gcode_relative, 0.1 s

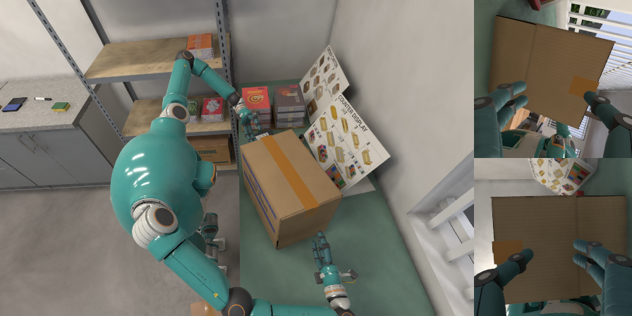R 540 -258 176, -2 100 -7, 3 -7 -100, 57, tips 0 -37 145, 12 37 147, -12 37 146. L 374 238 212, 36 -91 -23, 27 -13 95, 82, tips 0 54 146, 12 -46 147, -12 -44 147. Base. Camera 315 -542 1015, -4 63 -78, 100 -5 -9

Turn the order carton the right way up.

T1 G91 G1 X-1.7 Y2.6 Z-4.2 A0.0 B0.0 C0.0 S60.5
T2 G91 G1 X5.2 Y-12.2 Z-12.2 A-2.2 B-3.6 C-1.2 S69.2
T2 M100 (thumb) 0.0 -2.7 0.0
T2 M100 (index) 0.0 -2.1 0.1
T2 M100 (middle) 0.0 3.4 0.0
